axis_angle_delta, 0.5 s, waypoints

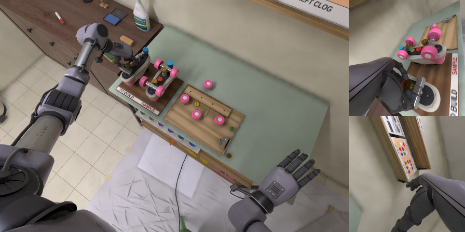R 444 -255 299, 75 -49 -44, 58 16 80, 96, tips 15 -12 123, 26 105 124, 5 106 125, -16 106 122, -40 102 103. L 540 520 158, 0 0 -100, -74 68 0, 13, tips 15 -26 109, 22 -63 110, 5 -45 62, -12 -43 56, -28 -40 51. Base. Head 33 69. Camera 207 30 869, 30 20 -93, 54 -84 0

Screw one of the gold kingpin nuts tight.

right position: 0.0 0.0 0.0; rotation: -0.39 -0.73 -0.56 0.1; middle: 0.0 0.0 0.0; ring: 0.0 0.0 0.0
left position: -0.1 0.0 -0.1; rotation: 0.00 0.00 1.00 50.7; gripper: 1.9; thumb: 0.0 0.3 0.0; index: 0.0 -0.5 0.0; middle: 0.0 0.1 0.5; ring: 0.0 0.2 0.5; little: 0.1 0.1 0.4
base: 0.0 0.0 0.0
head: -0.2 -0.1
